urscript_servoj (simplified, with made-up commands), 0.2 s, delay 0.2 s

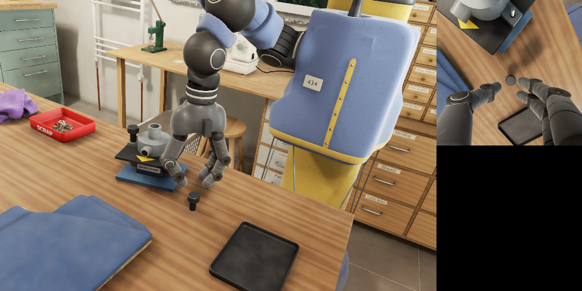R joints 129 20 -127 100 -62 32 19, 777 -81 889, -1 0 -100, -84 54 1, 31, tips 0 -27 177, 15 26 178, -15 26 178. Torso joints 459. Camera 1272 257 1285, -77 -45 -46, -55 83 11
servoj([2.2535, 0.3447, -2.2189, 1.7485, -1.0886, 0.5648, 0.3266])
rq_move(204)
set_thumb([0.000, -0.027, 0.177])
set_index([0.015, 0.026, 0.178])
set_middle([-0.015, 0.026, 0.178])
set_torso([0.459])

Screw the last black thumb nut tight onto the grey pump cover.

servoj([2.2362, 0.3499, -2.2187, 1.7563, -1.0792, 0.5409, 0.3374])
